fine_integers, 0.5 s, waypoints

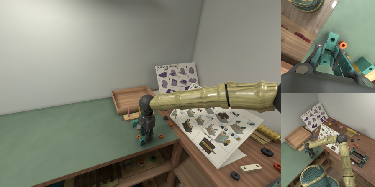R 571 300 41, 0 0 -100, 31 95 0, 22. Base. Camera 127 50 598, 74 48 -47, 55 -84 0
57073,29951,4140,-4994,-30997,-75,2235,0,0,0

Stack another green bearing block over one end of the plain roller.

56986,29341,5095,-4999,-31000,-79,1016,-3,0,-2
